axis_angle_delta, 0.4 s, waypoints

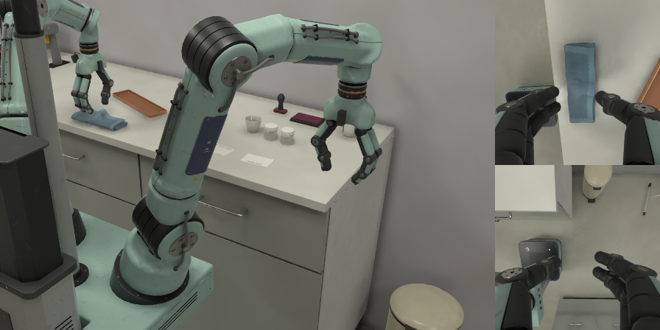R 385 -475 182, 0 0 -100, -5 -100 0, 58, tips 0 -41 177, 15 39 178, -15 39 178. L 560 477 76, 0 0 -100, 100 2 0, 63, tips 0 43 177, 15 -42 178, -15 -42 178. Camera -684 -843 766, 77 44 -46, 51 -86 2

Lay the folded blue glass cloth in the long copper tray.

right position: 0.1 0.0 0.0; rotation: -0.87 -0.47 -0.13 0.3; gripper: 5.8; thumb: 0.0 0.0 0.0; index: 0.0 0.0 0.0; middle: 0.0 0.0 0.0
left position: 0.2 0.0 -0.9; gripper: 6.3; thumb: 0.0 0.1 0.0; index: 0.0 -0.1 0.0; middle: 0.0 -0.1 0.0
